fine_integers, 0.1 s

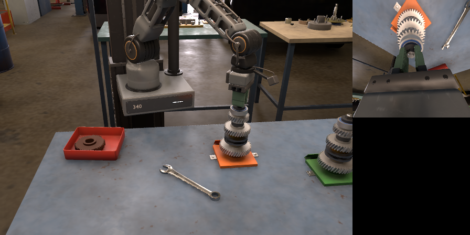R 490 244 219, 0 0 -100, 72 -70 0, 18. Base. Camera 1307 -186 636, -85 23 -47, 26 97 0
48986,24370,21871,28930,12215,-36,1791,0,0,0

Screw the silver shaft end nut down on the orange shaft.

49001,24478,21861,29008,12026,-38,3291,4,0,1
